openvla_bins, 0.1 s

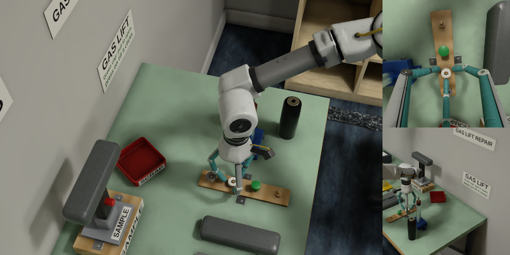R 110 141 1300, 3 59 81, -78 52 -35, 35, tips 0 -24 199, 21 12 199, -20 12 199. Camera 1160, -3 -59 -80

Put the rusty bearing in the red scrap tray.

128 126 126 128 128 128 52 128 128 128 128 128 128 128 128 128
